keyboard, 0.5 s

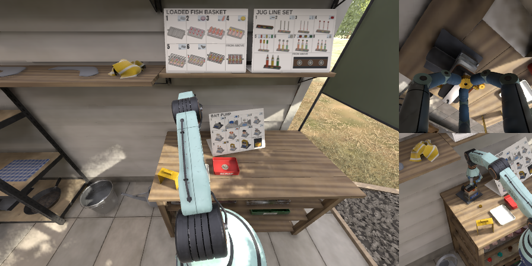R -60 595 786, 0 100 0, 30 0 -95, 19, tips 0 -17 132, 16 9 132, -16 5 132. Base. Head -90 38. Camera 718, 0 61 79, 100 0 0

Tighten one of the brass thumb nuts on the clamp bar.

> d1 z6 thumb 0 -18 10 index 27 6 17 middle -20 17 17
